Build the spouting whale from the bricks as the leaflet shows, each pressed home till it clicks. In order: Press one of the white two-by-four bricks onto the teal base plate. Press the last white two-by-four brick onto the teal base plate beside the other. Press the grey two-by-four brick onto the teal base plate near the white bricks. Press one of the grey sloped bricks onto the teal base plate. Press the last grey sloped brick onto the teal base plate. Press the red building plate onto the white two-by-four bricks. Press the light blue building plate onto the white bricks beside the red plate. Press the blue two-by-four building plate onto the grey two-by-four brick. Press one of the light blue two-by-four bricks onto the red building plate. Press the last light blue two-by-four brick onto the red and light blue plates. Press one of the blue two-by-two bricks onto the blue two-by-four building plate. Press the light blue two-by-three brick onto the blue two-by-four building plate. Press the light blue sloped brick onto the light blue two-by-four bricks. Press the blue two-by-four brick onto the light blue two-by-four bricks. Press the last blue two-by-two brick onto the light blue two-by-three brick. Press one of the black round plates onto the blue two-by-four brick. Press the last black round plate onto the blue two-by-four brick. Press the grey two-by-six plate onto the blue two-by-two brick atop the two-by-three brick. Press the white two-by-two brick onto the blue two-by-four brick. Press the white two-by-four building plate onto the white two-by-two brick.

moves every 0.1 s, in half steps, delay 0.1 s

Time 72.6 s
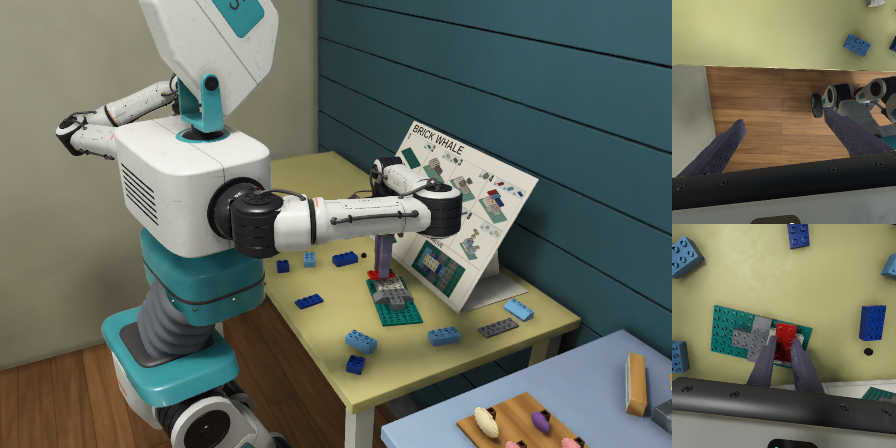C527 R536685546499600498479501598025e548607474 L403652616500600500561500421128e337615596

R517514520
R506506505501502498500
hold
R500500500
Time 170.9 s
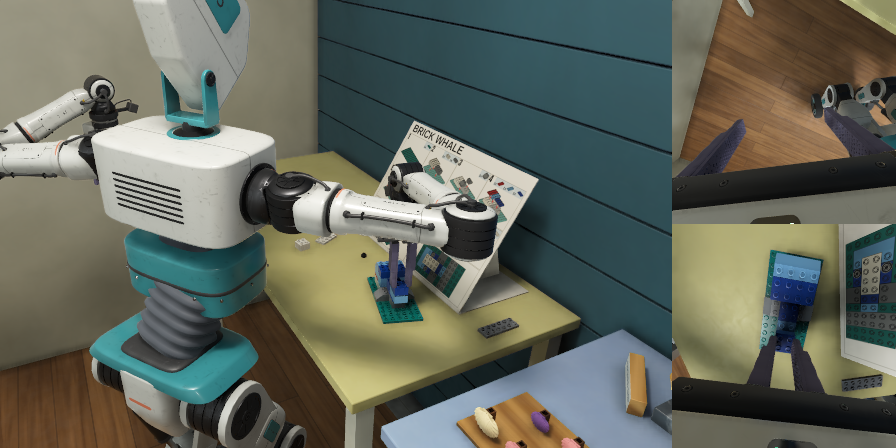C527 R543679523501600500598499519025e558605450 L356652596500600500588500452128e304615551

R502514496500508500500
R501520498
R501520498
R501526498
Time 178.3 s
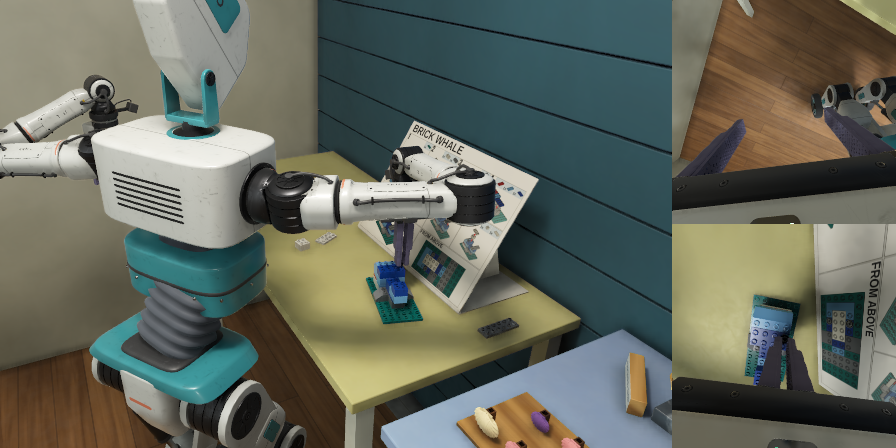C527 R545677544501600501599499516008e563600471 L356652596500600500588500452128e304615551

R504504500500504500500
R504504505500484500500
R498504504498498499500
R493504501498518499500e500492509
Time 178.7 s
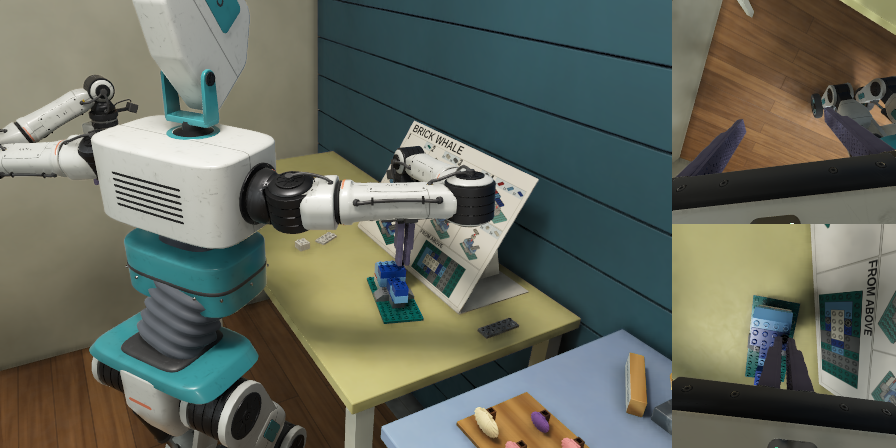C527 R546677544501600500598499517008e563600472 L356652596500600500588500452128e304615551

R495506497500510500500
R500508496499494502500
R502510496499492502500
R502514496
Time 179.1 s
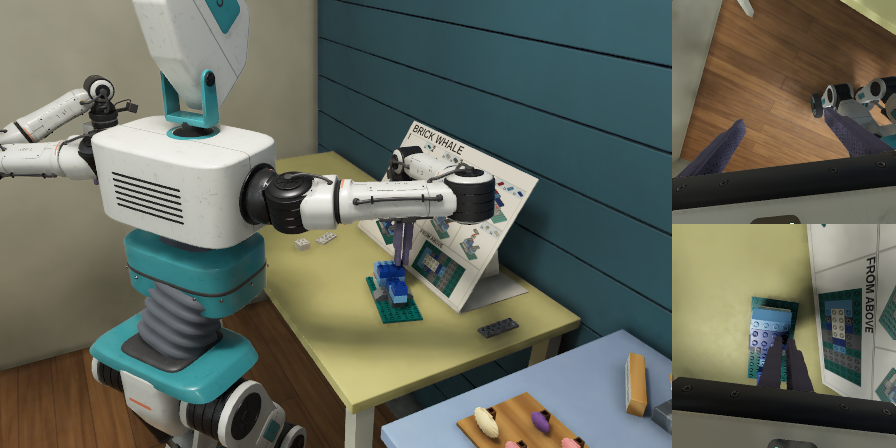C527 R545677544500600501599500516008e563599472 L356652596500600500588500452128e304615551

hold
R502516496
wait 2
R501506498
R500498500
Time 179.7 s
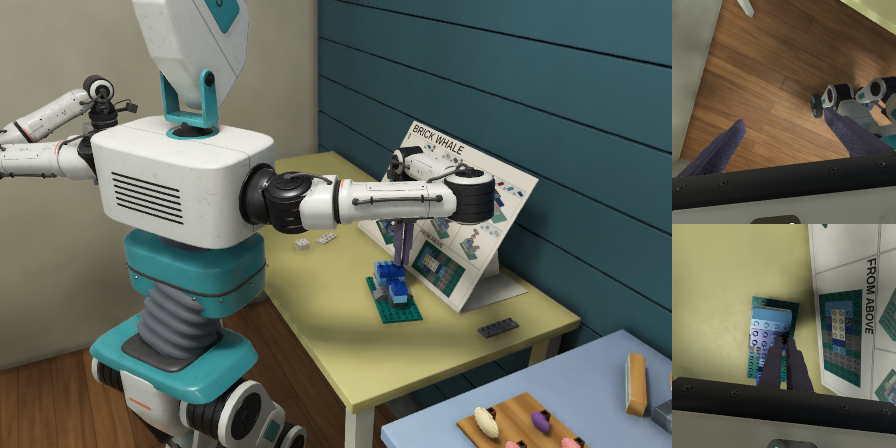C527 R545677544500600501599500516008e563599471 L356652596500600500588500452128e304616551

R500496500
hold
R498498499
hold
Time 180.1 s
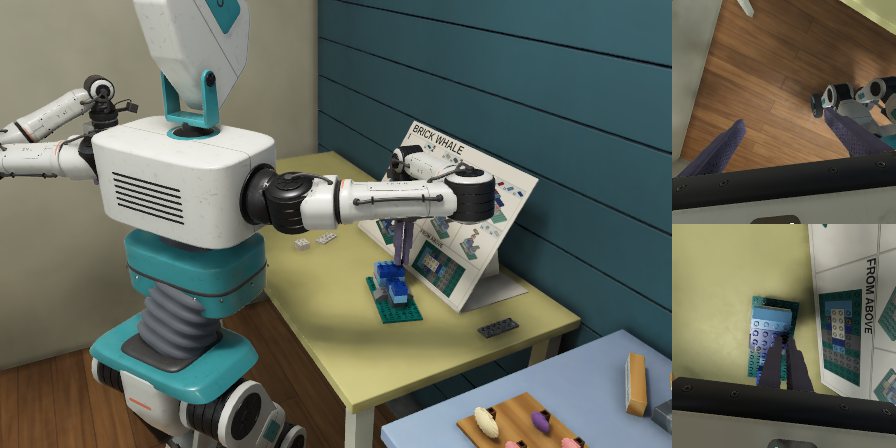C527 R545677544500600500599500516008e563599472 L356652596500600500588500452128e304616551

R500504500
R500508500500498500500
R498506499500492500500
R496502498500490500500
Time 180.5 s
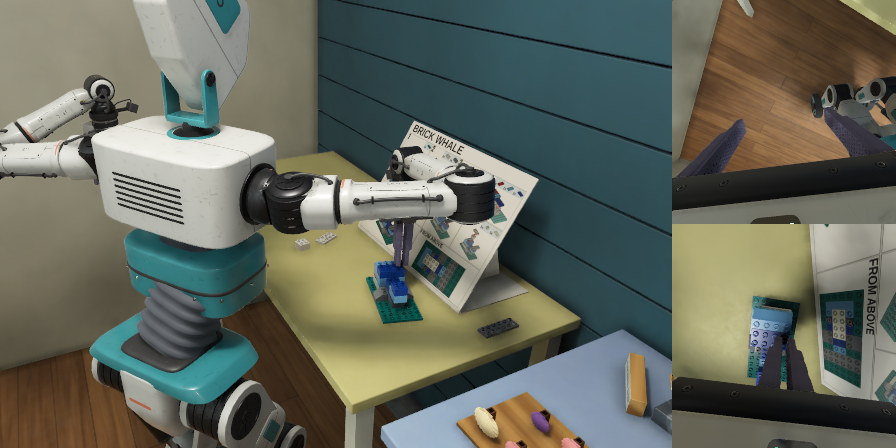C527 R545678544501600500598499519008e563599472 L356652596500600500588500452128e304615551

R499500497500504500500
R504500497500520500500
R505500503500504500500
R503500506500484500500
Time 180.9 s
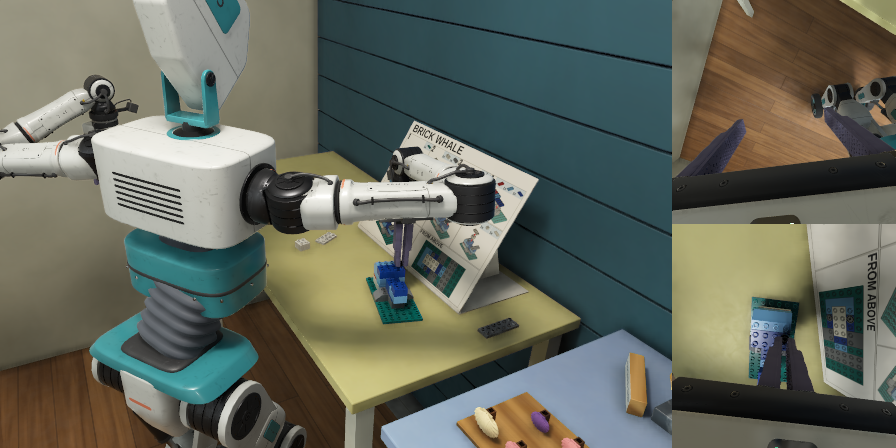C527 R545678544500600500599499515008e563600472 L356652596500600500588500452128e304615551

R497500505500496500500
R492502503500518500500
R496502498500510500500
R502504496500494500500
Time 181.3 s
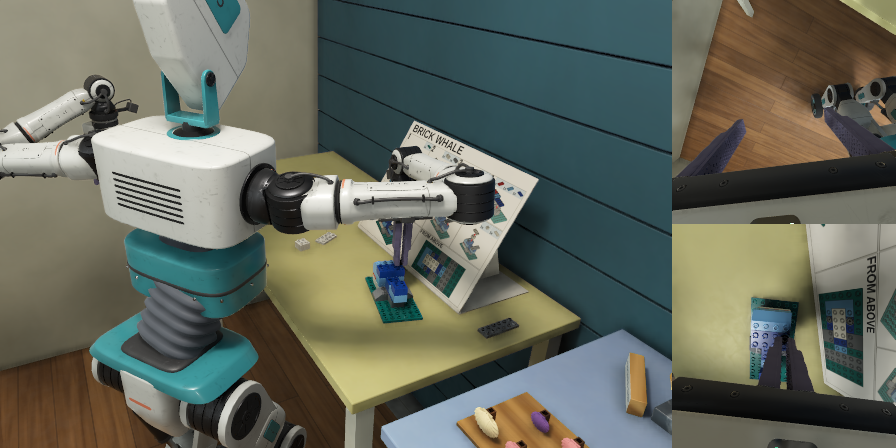C527 R545678545501600500599499513008e563600472 L356652596500600500588500452128e304615551

R504508497500492500500
R501508498
R500508500
hold
R501508498
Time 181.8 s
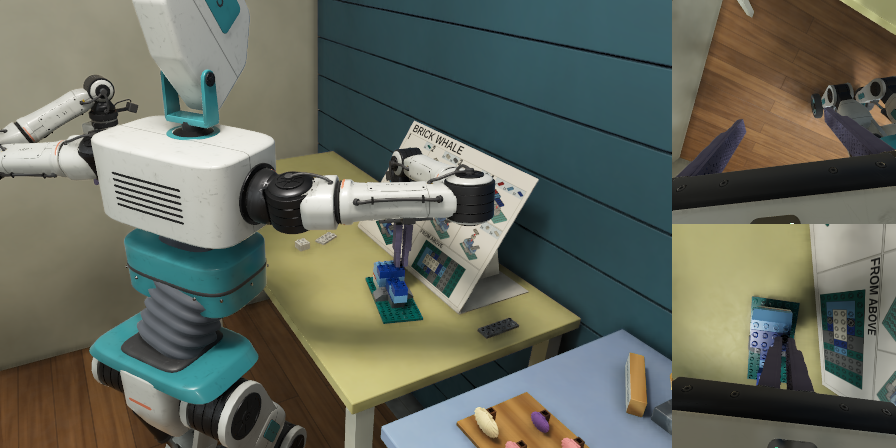C527 R545678544501600501599499516008e563600472 L356652596500600500588500452128e304615551

hold
hold
R500504500
R500500500500500500510
R500500500500500500507
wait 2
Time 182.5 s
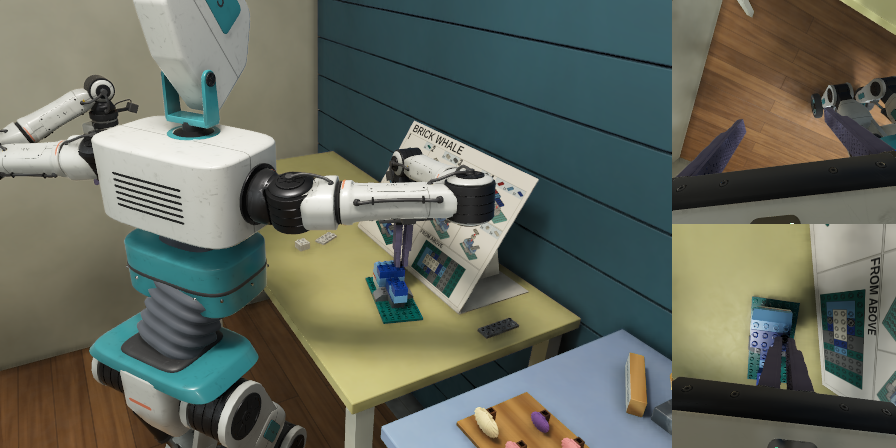C527 R545678544501600500599499516013e563600472 L356652596500600500588500452128e304616551

hold
hold
R499496502
R499478511
R495464527
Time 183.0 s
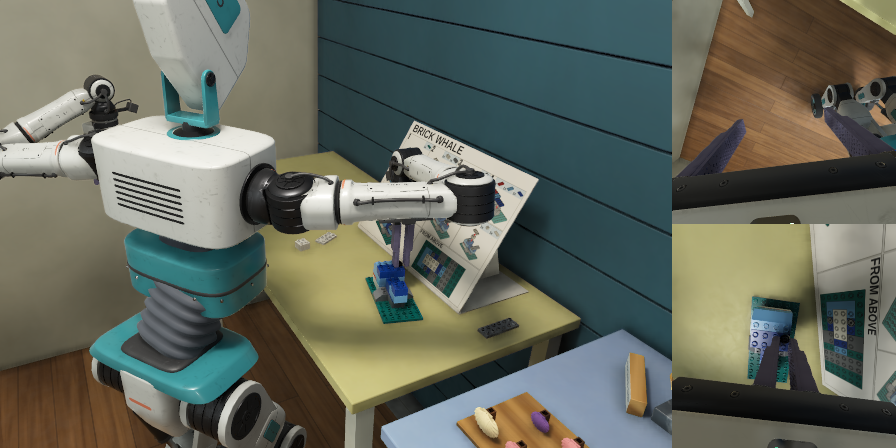C527 R545677545501600500599499516015e563600473 L356652596500600500588500452128e304615551

R486474565499498502500e499476567
R478496602500496500500
R475518616
R475530609500498500500
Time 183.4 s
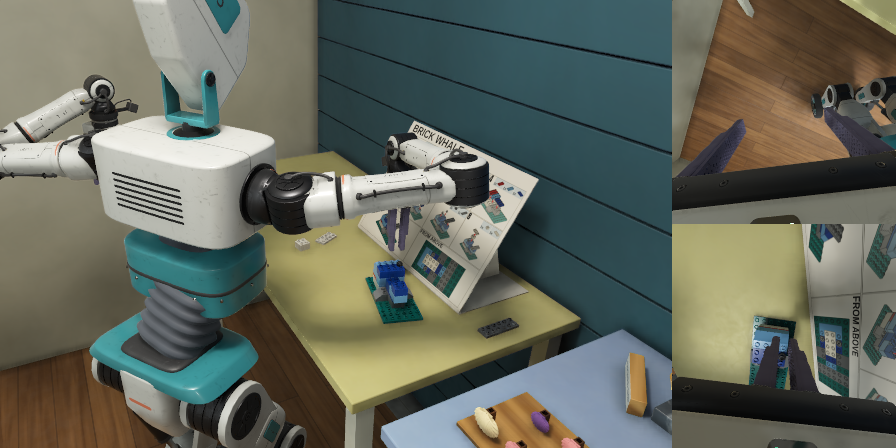C527 R541674561500600500598500518015e561596493 L356652596500600500588500452128e304615551

R480534585
R488532557
R496520529503498499500
R498508508
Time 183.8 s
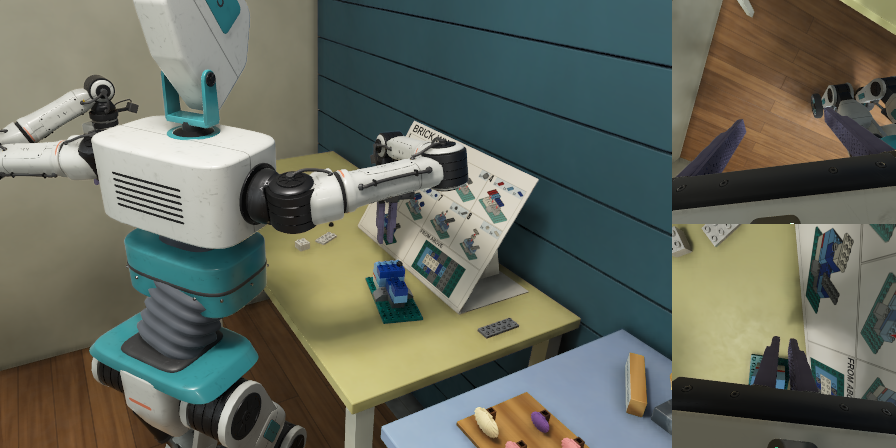C527 R537681578500600500598500519015e557599507 L356652596500600500588500452128e304615551

hold
hold
hold
hold
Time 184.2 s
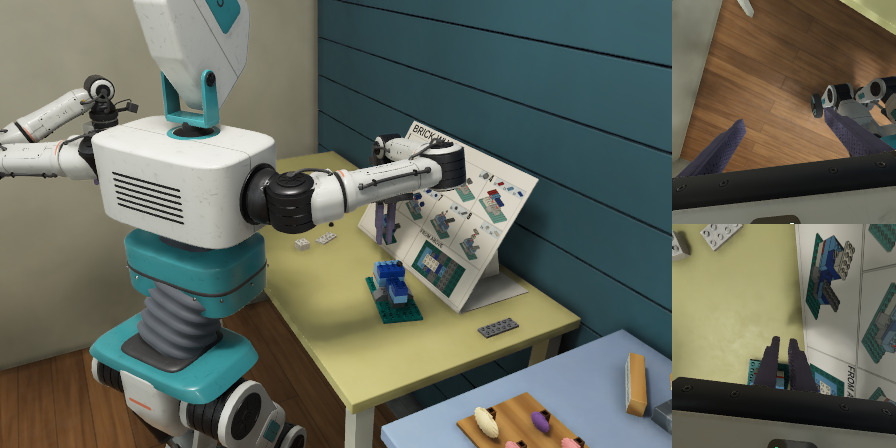C527 R537681578500600500598500520015e557599507 L356652596500600500588500452128e304615551

B500500505
B500500518
R499500502 B500500536
L498500499 B500500550
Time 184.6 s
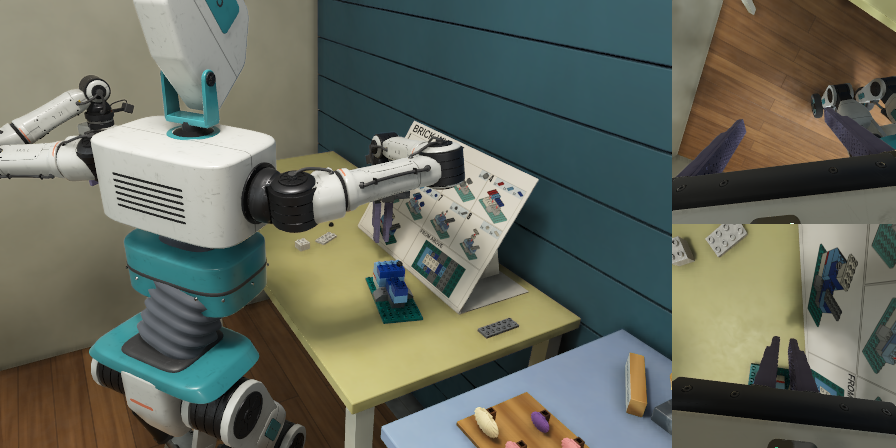C527 R531681586500600501596500527015e556599514 L349652590500600500591500459128e301615544

B500500555
R499500502 L498500499 B500500550
R500500500 B500500538
B500500519
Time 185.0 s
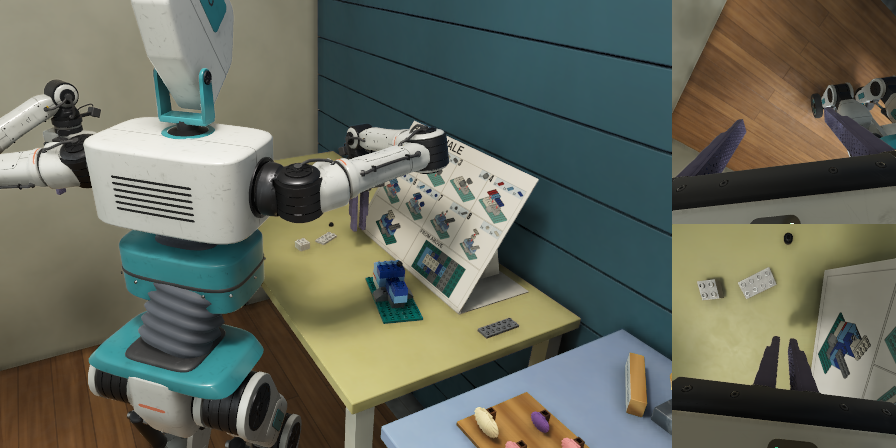C527 R518681599500600500592500539015e551599533 L337652579500600500596500471128e295616525

R503500499 L502500501
L504500502
hold
hold
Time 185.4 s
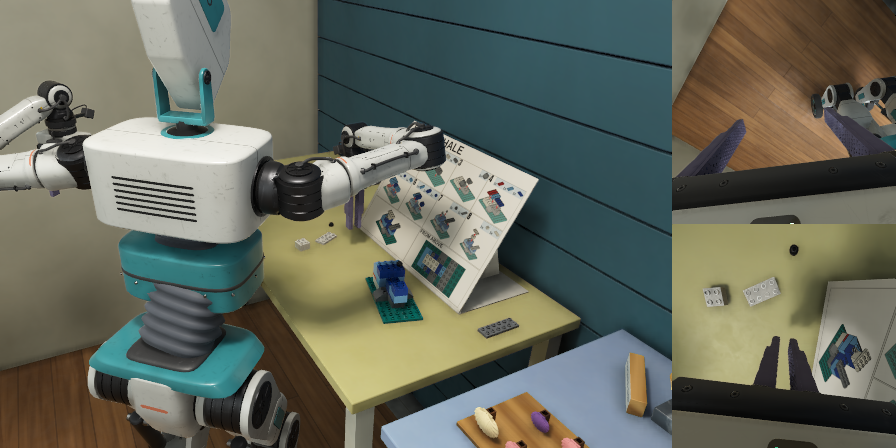C527 R517681599500600500592500540015e551599534 L337652579500600500596500472128e295615524

hold
R492500520
R479502543
R465504570500498500500
